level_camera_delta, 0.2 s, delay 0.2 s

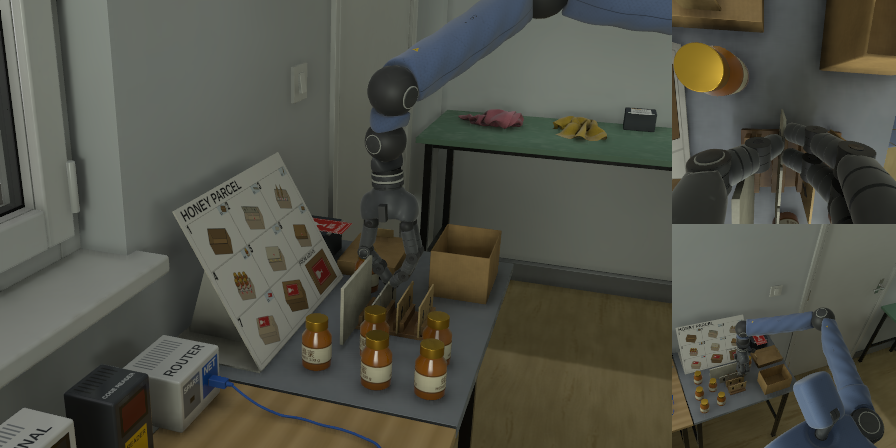R 119 585 1363, 9 100 -2, 94 -9 -33, 0, tips 0 -12 176, 15 9 177, -15 9 178. Base. Camera 661, 1 33 94, 100 -2 0

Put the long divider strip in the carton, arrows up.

R499484500500500500501t500513494i500489496m500490495 B500500500
